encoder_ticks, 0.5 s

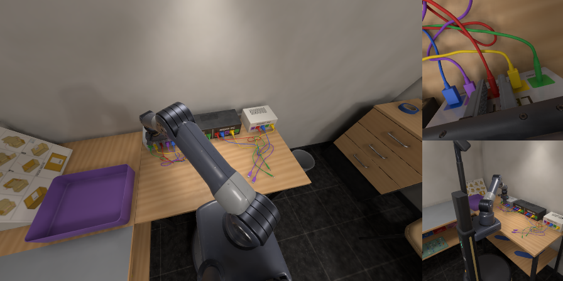R joints -33 70 48 0 63 30, 572 338 55, -1 -1 -100, -6 100 -1, 20. Torso joints 552. Base. Head -12 53. Camera 15 140 770, 59 -12 -80, -20 -98 0
1668,2840,2596,2047,2761,2391,20,552,0,0,2048,1916,2647

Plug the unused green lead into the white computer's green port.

1703,2693,2829,2047,2671,2598,45,552,0,0,2048,1916,2647
